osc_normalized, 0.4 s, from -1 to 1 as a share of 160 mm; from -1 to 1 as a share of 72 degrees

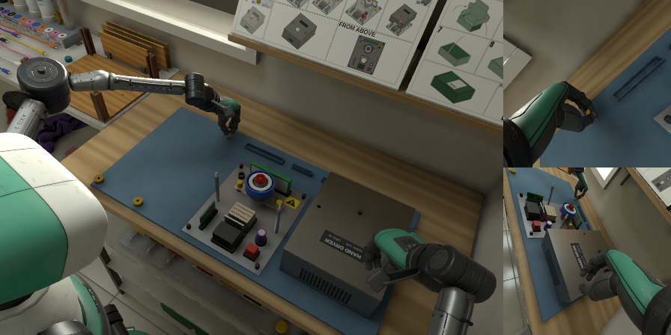R 577 -271 169, 0 0 -100, 49 87 0, 11, tips 15 34 125, 24 60 126, 6 60 125, -10 40 66, -21 39 59. L 667 315 44, 0 -1 -100, -99 -17 1, 3, tips 15 -37 124, 24 -55 126, 7 -55 126, -10 -40 60, -21 -40 55. Base. Camera 174 -356 811, 44 50 -75, 78 -63 4

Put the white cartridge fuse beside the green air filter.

[0.000, 0.000, 0.000, 0.000, 0.000, 0.000, 0.77, 0.000, 0.000, 0.000, 0.000, 0.000, 0.000, 0.000, 0.000, 0.000, 0.000, 0.000, 0.000, 0.000, 0.000, 0.000, -0.086, -0.187, 0.151, 0.001, -0.003, 0.060, 1.00, 0.000, -0.007, -0.003, 0.003, 0.006, 0.000, 0.000, 0.000, 0.000, 0.001, -0.006, -0.009, -0.005, -0.003, -0.016, 0.000, 0.000, 0.000]
